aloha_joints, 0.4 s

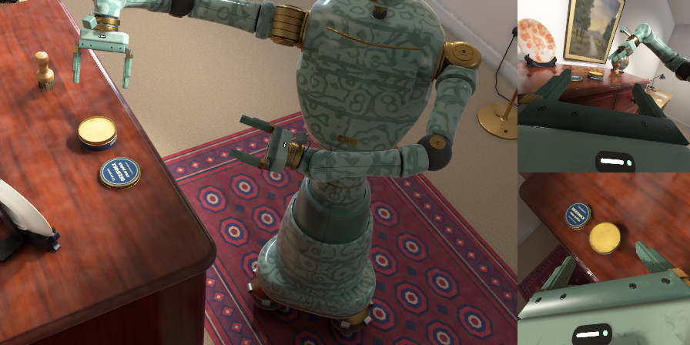R joints 136 83 -103 70 -109 98 127, 460 -617 130, 64 13 -76, 20 -98 0, 110. L joints 83 1 -89 71 -137 -24 -129, 487 -247 89, 8 -97 22, -100 -8 -1, 110. Torso joints 440. Camera 1661 29 1280, -66 -12 -74, -27 96 8
[1.455, 0.014, -1.552, 1.242, -2.394, -0.427, -2.257, 1.00, 2.374, 1.456, -1.801, 1.227, -1.906, 1.719, 2.210, 1.00, 0.440]

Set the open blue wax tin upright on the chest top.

[1.455, 0.015, -1.551, 1.244, -2.394, -0.425, -2.259, 1.00, 2.385, 1.456, -1.796, 1.221, -1.921, 1.745, 2.195, 1.00, 0.440]
